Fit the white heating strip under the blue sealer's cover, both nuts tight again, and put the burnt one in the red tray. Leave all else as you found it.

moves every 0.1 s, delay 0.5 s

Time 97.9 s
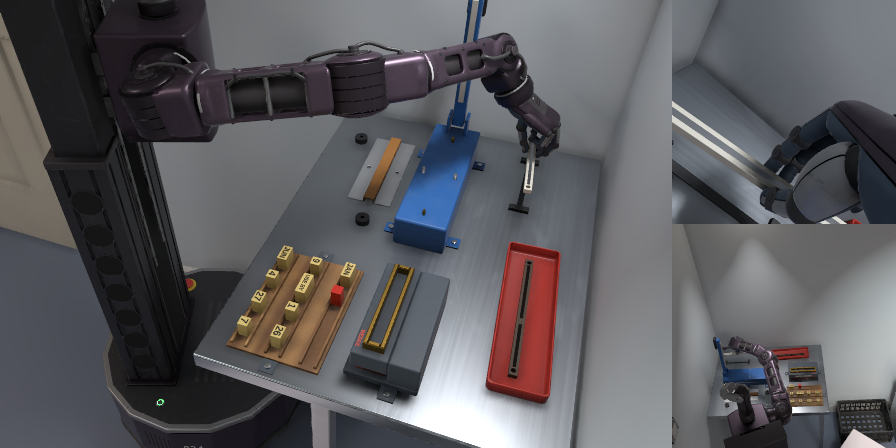C543 R579667474501600503595500468008t512528604i520549606m505550605r492535548l482534543e498616439

R448502513e488484488
R453503513e489480495
R466505510
R479507506500501501500
R491507503
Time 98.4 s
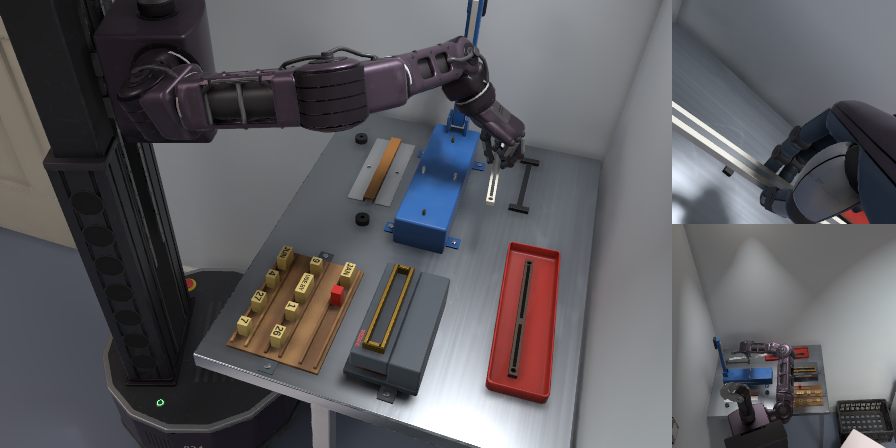C543 R559666465501600500595499468008t512528604i520549606m505550605r491536547l482535543e491609423

R497506502
hold
hold
R499500501
hold
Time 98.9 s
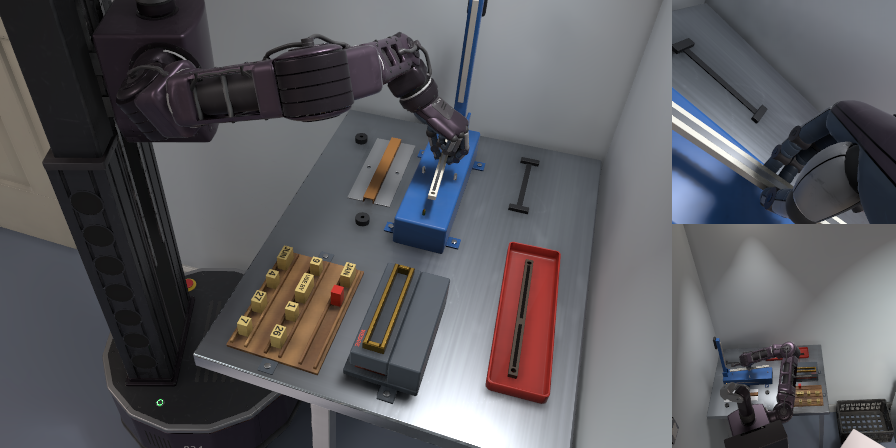C543 R539669469500600500594500467008t512528604i520549606m505550605r491536547l482535542e486603420

hold
hold
R500503501502503499500
R500507500504505498500
R500506500504504499500
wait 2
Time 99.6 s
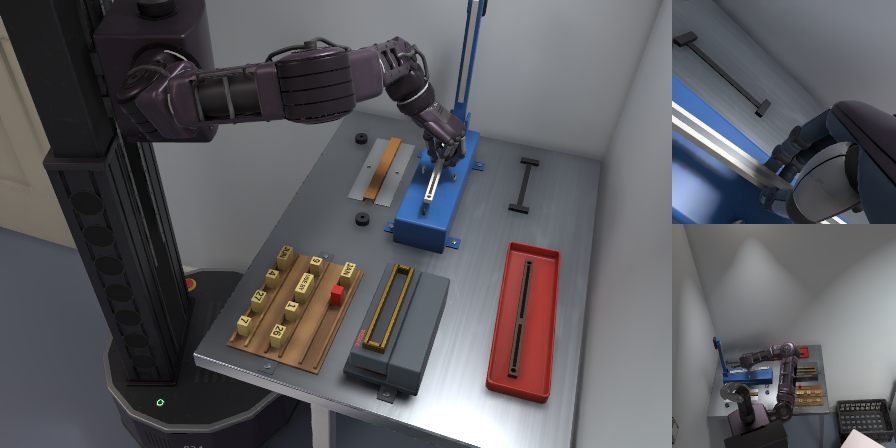C543 R539670470500600500594500467008t512528604i520549606m505550605r491536547l482535542e487604420

hold
R499502501
R499504501
R499506501
R499506501
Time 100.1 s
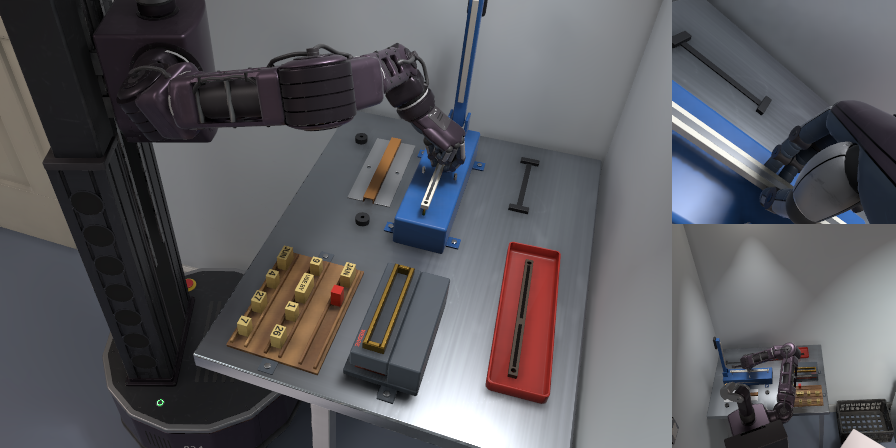C543 R539672470501600505593501462008t512528604i520549606m505550605r491536547l482535542e487606419

R499506501
R499505501
R499504501
R499503501
hold
hold
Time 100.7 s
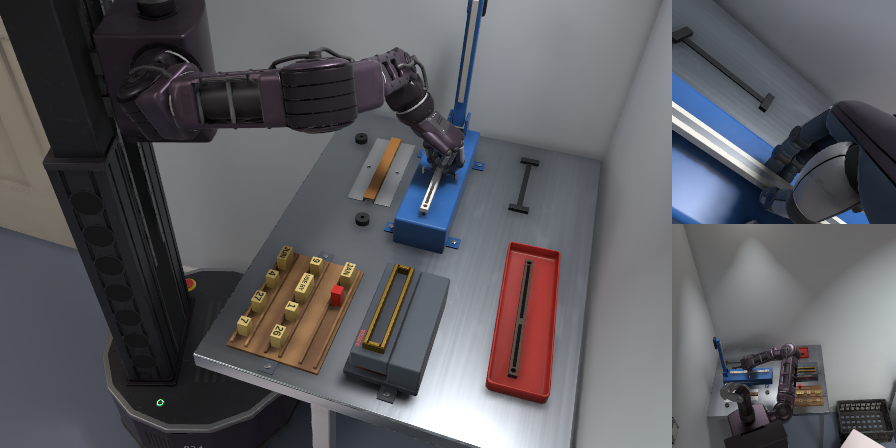C543 R539675470501600505593501462008t512528604i520549606m505550606r491536547l482535542e488607419

hold
R499500501t501506499i499497499m500497499
Rt500499500i500499500m500499500
Rt500498500i500502500m500502500
Rt500496500i500504500m500505500
